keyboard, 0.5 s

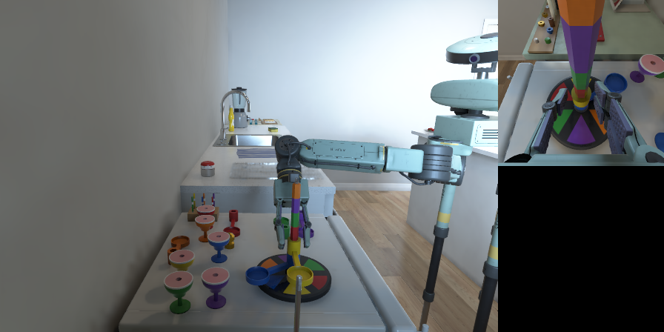R 106 344 656, 0 71 -71, -100 1 1, 46. Base. Camera 1292, 0 25 97, 100 0 0

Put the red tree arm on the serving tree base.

> a3 r24 w29 e1
